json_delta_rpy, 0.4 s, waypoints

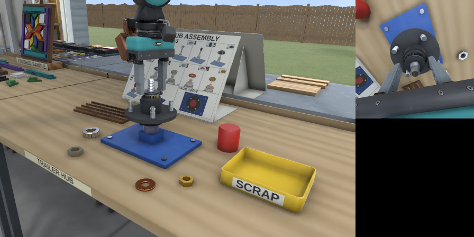R 545 -258 155, 0 0 -100, -99 11 0, 57. Base. Camera 77 -719 325, 73 58 -36, 63 -77 3

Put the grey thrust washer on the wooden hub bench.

{"arm": {"position": {"x": -0.3, "y": 0.3, "z": -1.5}, "rotation": {"roll": 0.0, "pitch": -0.1, "yaw": -0.9}, "grip": 0.16}}
